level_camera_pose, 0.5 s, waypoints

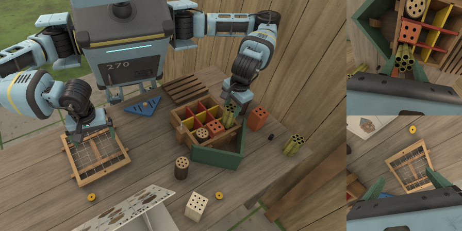R -250 651 425, 0 100 0, -96 0 -29, 110. L 246 671 586, 1 100 -1, -51 1 86, 45. Base. Camera 1651, 2 77 63, 100 -2 0
R438663356500600500404500471110 L561668396501600499449501586045 B500500500

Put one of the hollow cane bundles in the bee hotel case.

L561681396500600499447501585037
